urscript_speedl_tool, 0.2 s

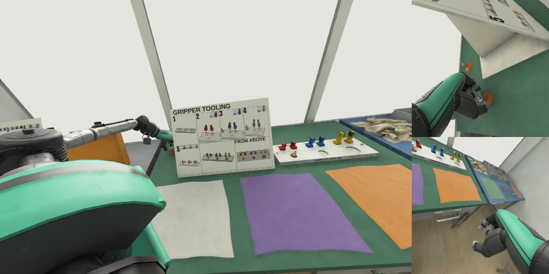R 440 290 -64, 1 100 0, 75 0 66, 15, tips 15 26 124, 15 69 125, 6 43 74, -10 41 66, -21 39 60. L -245 432 602, -13 98 18, -94 -6 -34, 13, tips 15 -27 125, 15 -66 126, 7 -43 74, -10 -40 66, -21 -39 60. Base. Head 49 26. Camera 1281, -7 53 85, 99 12 0

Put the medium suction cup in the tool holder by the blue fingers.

speedl(in_tool([0.000, 0.000, 0.000, 0.00, 0.00, 0.00]), a=5) # right
rq_move(215) # right
set_thumb([0.000, 0.000, 0.000]) # right
set_index([0.000, 0.000, 0.000]) # right
set_middle([0.000, 0.000, 0.000]) # right
set_ring([0.000, 0.000, 0.000]) # right
set_little([0.000, 0.000, 0.000]) # right
speedl(in_tool([0.000, 0.000, 0.000, 0.00, 0.00, 0.00]), a=5) # left
rq_move(241) # left
set_thumb([0.000, -0.015, 0.000]) # left
set_index([0.000, 0.019, 0.000]) # left
set_middle([0.000, 0.000, 0.000]) # left
set_ring([0.000, 0.000, 0.000]) # left
set_little([0.000, 0.000, 0.000]) # left
set_base([0.000, 0.000, 0.00])
set_head([0.00, 0.00])
